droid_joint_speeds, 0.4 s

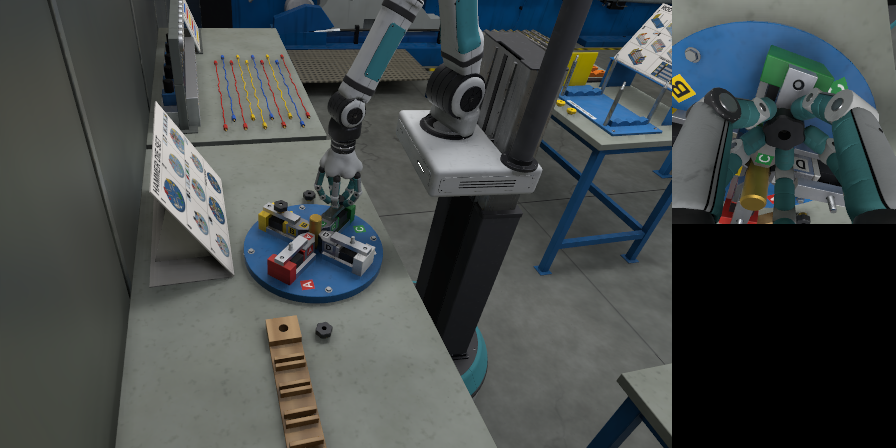R joints -19 11 142 0 27 -86, 364 107 110, 0 0 -100, -26 97 0, 32, tips 0 -24 147, 23 -8 146, 15 19 147, -13 19 147, -22 -7 146. Torso joints 748. Base. Camera 593 1102 835, -18 -76 -62, -98 16 8

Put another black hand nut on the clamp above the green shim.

[0.01, 0.00, 0.00, 0.01, 0.00, 1.93, 0.89, 0.000, 0.000, 0.000, 0.000, 0.000, 0.000, 0.000, 0.000, 0.000, 0.000, 0.000, 0.000, 0.002, -0.003, 0.000, 0.000, 0.000, 0.000, 0.000]
